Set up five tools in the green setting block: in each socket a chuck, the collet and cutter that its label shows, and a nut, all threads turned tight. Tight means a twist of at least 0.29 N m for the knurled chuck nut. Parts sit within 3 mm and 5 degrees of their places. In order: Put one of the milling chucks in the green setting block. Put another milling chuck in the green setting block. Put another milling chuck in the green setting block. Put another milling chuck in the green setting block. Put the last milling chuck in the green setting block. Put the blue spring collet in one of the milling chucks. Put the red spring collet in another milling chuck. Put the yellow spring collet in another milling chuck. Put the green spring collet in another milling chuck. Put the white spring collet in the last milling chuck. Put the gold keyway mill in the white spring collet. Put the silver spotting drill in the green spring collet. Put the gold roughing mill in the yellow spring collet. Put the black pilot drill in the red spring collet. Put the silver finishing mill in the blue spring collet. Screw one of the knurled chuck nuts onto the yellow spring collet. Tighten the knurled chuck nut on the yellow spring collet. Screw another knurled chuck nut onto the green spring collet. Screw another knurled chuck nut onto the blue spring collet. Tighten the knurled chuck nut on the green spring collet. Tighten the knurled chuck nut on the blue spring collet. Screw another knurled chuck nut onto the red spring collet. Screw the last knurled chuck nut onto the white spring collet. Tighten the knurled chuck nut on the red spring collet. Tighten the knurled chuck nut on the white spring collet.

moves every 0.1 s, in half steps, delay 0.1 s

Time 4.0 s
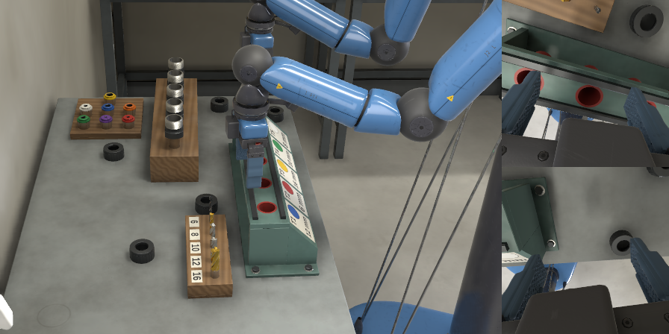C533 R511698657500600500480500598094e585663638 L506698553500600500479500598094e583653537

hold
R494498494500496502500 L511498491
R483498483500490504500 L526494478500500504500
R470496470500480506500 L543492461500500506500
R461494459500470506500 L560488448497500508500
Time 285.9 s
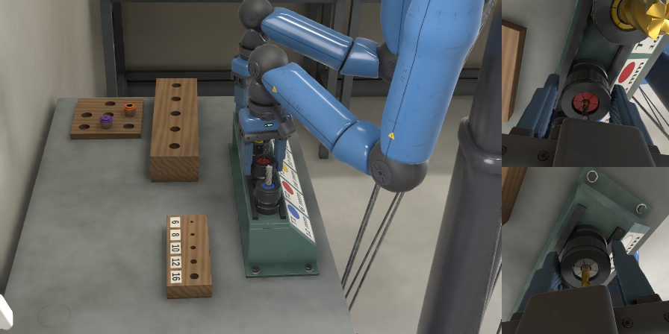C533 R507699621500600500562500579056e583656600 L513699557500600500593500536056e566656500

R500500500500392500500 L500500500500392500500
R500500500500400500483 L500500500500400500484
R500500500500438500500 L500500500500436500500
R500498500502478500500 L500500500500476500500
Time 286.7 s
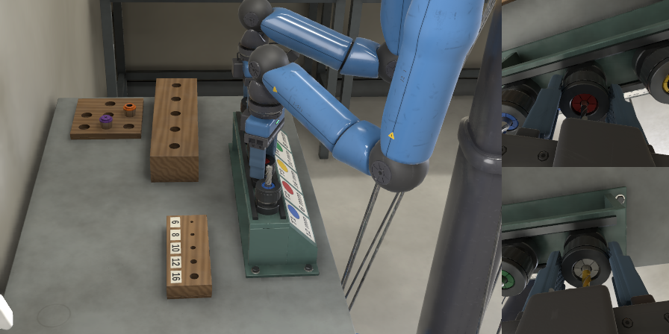C533 R507699621500600500486500599049e583656600 L513699557500600500537500593049e566656500

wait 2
R500500500500546500500 L500500500500546500500
R500500500500592500500 L500500500500592500500
R500500500500606500500 L500500498500608500500
R500500500498606500500 L500500498500610500500
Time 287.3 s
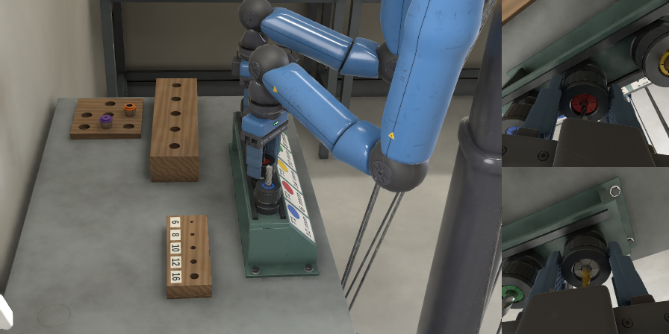C533 R507699621500600500521500598049e583656600 L513699558500600500566500575049e566656500

R500500500498606500500 L500500498500608500500
R500500498500608500500 L498500498500608500500
R500500498500608500500 L498500498500608500500
R500500498500606502500 L498500498500608500500
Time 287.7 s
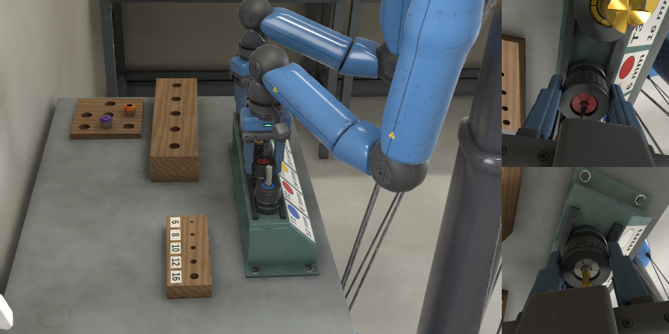C533 R507699621500600501586500552049e583656600 L514699558500600500600500501049e567656500

R500500498500608500500 L498500498500610502500
R500500498500608500500 L496500498500610502500
R500500498500608502500 L496500498500608500500
R500500498500608502500 L496500498500608502500
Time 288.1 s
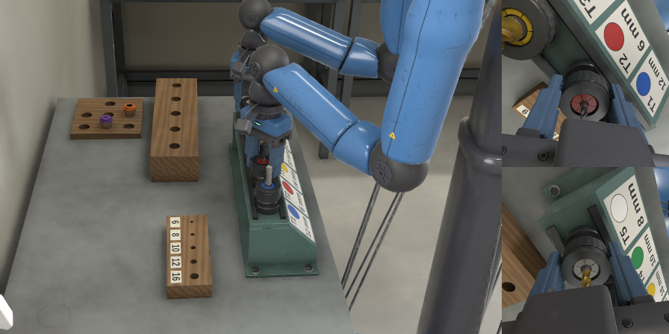C533 R508699621500600500596500472049e583656600 L514700558501600500567500426049e567656500

R498500498500608500500 L496500500500608502500
R498500500500608500500 L496500500500610502500
R498500500500606502500 L494500500500610502500
R498500500500600500510 L494500500500602502510
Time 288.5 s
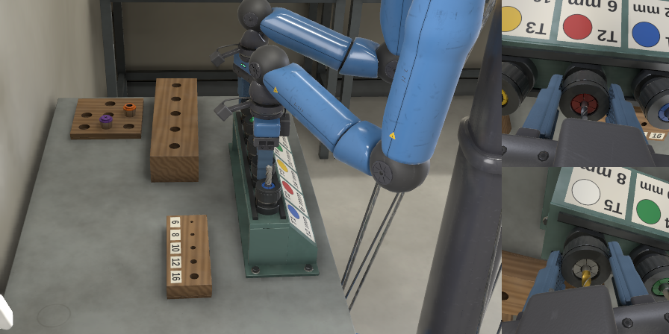C533 R508699621500600500545500411049e583656600 L514700557500600500491500400049e567656499

R498500500500562500507 L496500502500562502507
R498500500502516500500 L496500502500516500500
R498500500500462500500 L496500502500462500500
R498500500500420500500 L496500502500418502500
